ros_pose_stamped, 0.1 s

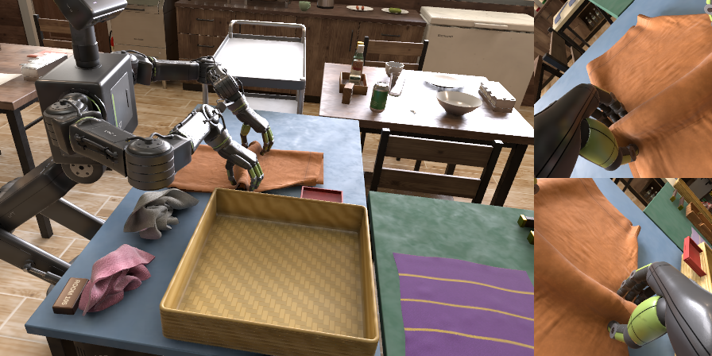R 459 -129 17, 1 0 -100, 100 -4 1, 37, tips 15 21 124, 21 73 125, 4 73 125, -13 73 121, -28 75 110. L 488 76 17, 1 0 -100, -97 25 -1, 38, tips 15 -19 124, 21 -72 125, 4 -73 125, -13 -74 122, -28 -75 110. Base. Camera 494 -1165 667, 3 85 -52, 100 0 5
right_pose: {position: {x: 0.4588, y: -0.1288, z: 0.0173}, orientation: {x: 0.722, y: 0.692, z: 0.005, w: 0.004}}
right_gripper: {position: 0.0372}
right_thumb: {thumb_x: 0.0150, thumb_y: 0.0209, thumb_z: 0.1238}
right_index: {index_x: 0.0211, index_y: 0.0731, index_z: 0.1250}
right_middle: {middle_x: 0.0039, middle_y: 0.0731, middle_z: 0.1252}
right_ring: {ring_x: -0.0129, ring_y: 0.0730, ring_z: 0.1214}
right_little: {little_x: -0.0280, little_y: 0.0747, little_z: 0.1096}
left_pose: {position: {x: 0.4884, y: 0.0761, z: 0.0171}, orientation: {x: -0.611, y: 0.792, z: -0.003, w: 0.004}}
left_gripper: {position: 0.0380}
left_thumb: {thumb_x: 0.0145, thumb_y: -0.0195, thumb_z: 0.1242}
left_index: {index_x: 0.0210, index_y: -0.0718, index_z: 0.1251}
left_middle: {middle_x: 0.0040, middle_y: -0.0732, middle_z: 0.1248}
left_ring: {ring_x: -0.0126, ring_y: -0.0737, ring_z: 0.1218}
left_little: {little_x: -0.0279, little_y: -0.0747, little_z: 0.1095}
base: {forward: 0.0000, left: 0.0000, turn_left: 0.000}

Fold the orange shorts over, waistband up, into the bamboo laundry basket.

right_pose: {position: {x: 0.4582, y: -0.1297, z: 0.0126}, orientation: {x: 0.723, y: 0.691, z: 0.002, w: 0.002}}
right_gripper: {position: 0.0197}
right_thumb: {thumb_x: 0.0165, thumb_y: 0.0391, thumb_z: 0.1203}
right_index: {index_x: 0.0211, index_y: 0.0639, index_z: 0.1240}
right_middle: {middle_x: 0.0039, middle_y: 0.0691, middle_z: 0.1242}
right_ring: {ring_x: -0.0129, ring_y: 0.0671, ring_z: 0.1214}
right_little: {little_x: -0.0280, little_y: 0.0688, little_z: 0.1096}
left_pose: {position: {x: 0.4878, y: 0.0768, z: 0.0123}, orientation: {x: -0.612, y: 0.791, z: 0.003, w: 0.002}}
left_gripper: {position: 0.0184}
left_thumb: {thumb_x: 0.0165, thumb_y: -0.0402, thumb_z: 0.1198}
left_index: {index_x: 0.0210, index_y: -0.0633, index_z: 0.1231}
left_middle: {middle_x: 0.0040, middle_y: -0.0692, middle_z: 0.1243}
left_ring: {ring_x: -0.0123, ring_y: -0.0685, ring_z: 0.1218}
left_little: {little_x: -0.0279, little_y: -0.0698, little_z: 0.1095}
base: {forward: 0.0001, left: 0.0000, turn_left: 0.000}
